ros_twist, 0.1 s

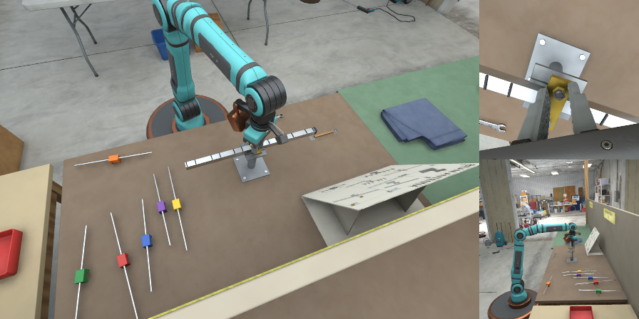R 717 92 171, 0 0 -100, 45 -89 0, 22. Camera 1066 -163 788, -46 25 -85, 44 90 3

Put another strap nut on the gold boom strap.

twist: {linear: {x: 0.000, y: 0.000, z: 0.000}, angular: {x: -0.03, y: -0.02, z: 2.02}}
gripper: {position: 0.023}
